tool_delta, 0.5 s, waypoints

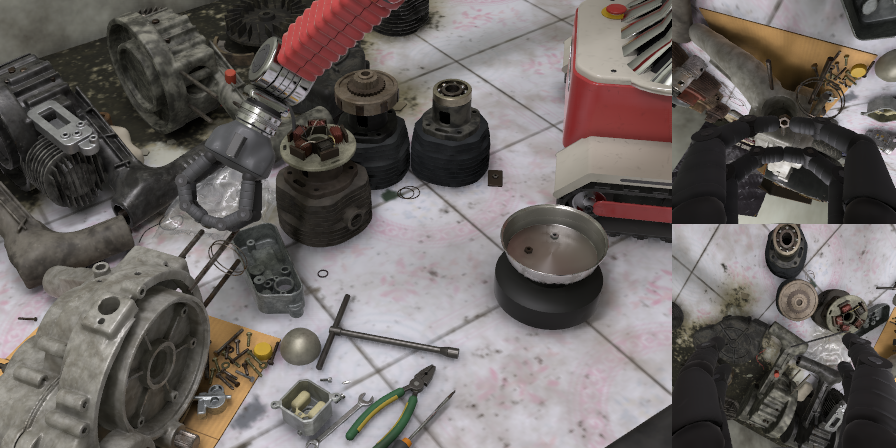R -34 535 1242, 0 100 0, -24 0 -97, 126, tips 18 -74 147, 18 74 147, -18 74 147, -18 -74 147. L -230 727 836, -51 66 -55, 86 34 -39, 8, tips 18 12 130, 18 -12 131, -18 -6 130, -18 6 130. Camera 916, -4 66 75, 100 7 0

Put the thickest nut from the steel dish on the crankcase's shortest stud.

R500500500 L499499505500500500492t500498499i500505497m500504498r500496498
